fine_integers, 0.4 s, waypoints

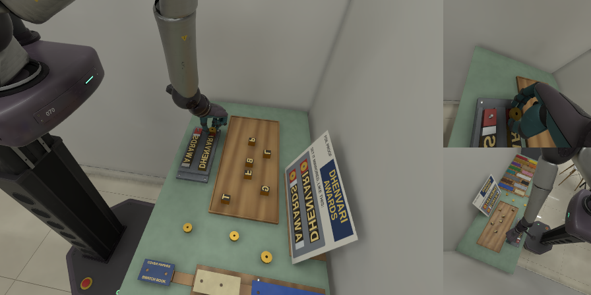R 382 297 51, -1 -1 -100, 47 89 -1, 24, tips 15 27 124, 24 66 126, 6 67 125, -10 40 66, -21 39 60. Base. Camera 546 -294 610, -14 67 -73, 98 22 1
38161,29722,5060,-7514,-30442,126,2439,1505,2680,12427,2361,6582,12559,635,6657,12507,-1018,4029,6593,-2127,3945,5950,0,0,0

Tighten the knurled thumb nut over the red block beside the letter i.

38531,29630,5094,-4081,-31118,20,555,1511,3166,12429,2362,5835,12563,638,6503,12491,-1026,4029,6570,-2090,3950,5955,8,3,-2
